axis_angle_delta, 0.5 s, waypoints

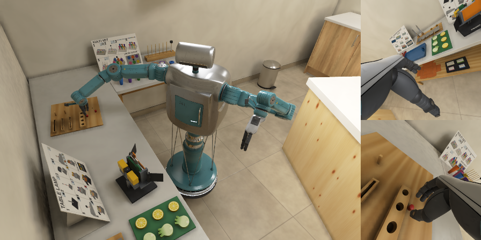R 386 -691 58, 1 0 -100, -79 -62 -1, 34, tips 15 22 125, 24 71 125, 7 71 125. L 309 420 302, 0 0 -100, -100 0 0, 96, tips 15 12 123, 21 -106 124, 4 -106 125. Base. Camera 1184 520 1129, -66 -36 -66, -50 86 3

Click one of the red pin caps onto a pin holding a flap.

right position: 0.0 0.0 -2.4; rotation: -0.16 0.99 0.00 0.7; gripper: 1.6; thumb: 0.0 1.1 0.0; index: 0.0 -0.9 0.0; middle: 0.0 -0.9 0.0
left position: 0.0 0.0 0.0
base: 0.0 0.0 0.0
